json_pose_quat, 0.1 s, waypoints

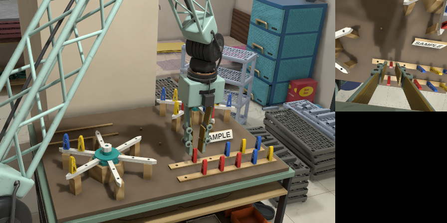R 418 -621 855, 0 0 -100, 0 -100 0, 32. Base. Camera -568 -77 1538, 82 -36 -45, -39 -92 5
{"arm": {"position": [0.418, -0.621, 0.855], "rotation": [0.001, -1.000, 0.000, 0.001], "gripper": 0.032}, "base": [0.000, 0.000, 0.000]}

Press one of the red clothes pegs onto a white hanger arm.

{"arm": {"position": [0.420, -0.621, 0.831], "rotation": [-0.001, -1.000, 0.007, 0.000]}}
